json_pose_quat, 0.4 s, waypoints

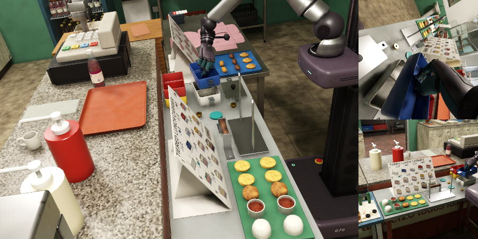R 554 -179 137, 39 5 -92, -12 99 0, 0, tips 15 39 124, 25 50 126, 5 51 125, -10 41 57, -22 41 53. Base. Camera 688 1254 872, 1 -83 -56, -99 7 -13
{"arm": {"position": [0.554, -0.179, 0.137], "rotation": [0.199, -0.058, 0.978, 0.014], "gripper": 0.000, "thumb": [0.015, 0.039, 0.124], "index": [0.025, 0.050, 0.126], "middle": [0.005, 0.051, 0.125], "ring": [-0.010, 0.041, 0.057], "little": [-0.022, 0.041, 0.053]}, "base": [0.000, 0.000, 0.000]}

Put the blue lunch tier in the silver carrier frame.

{"arm": {"position": [0.542, -0.142, 0.244], "rotation": [0.197, -0.051, 0.979, 0.014], "gripper": 0.001, "thumb": [0.019, 0.072, 0.107], "index": [0.019, 0.034, 0.117], "middle": [0.005, 0.036, 0.116], "ring": [-0.011, 0.043, 0.056], "little": [-0.022, 0.042, 0.051]}}
